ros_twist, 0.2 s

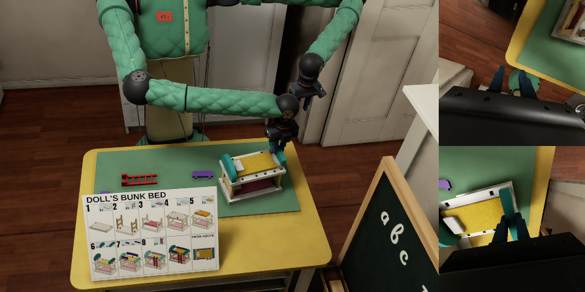R 796 267 193, -1 0 -100, -7 100 0, 17. L 634 416 231, 0 0 -100, 7 -100 0, 31. Base. Camera 1832 -283 1360, -67 21 -71, 26 97 4

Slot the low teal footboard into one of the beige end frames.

right_twist: {linear: {x: 0.001, y: -0.003, z: -0.020}, angular: {x: -0.02, y: -0.04, z: 0.04}}
right_gripper: {position: 0.008}
left_twist: {linear: {x: 0.000, y: 0.000, z: 0.000}, angular: {x: 0.00, y: 0.00, z: 0.00}}
left_gripper: {position: 0.031}
cmd_vel: {linear: {x: 0.000, y: 0.000}, angular: {z: 0.00}}
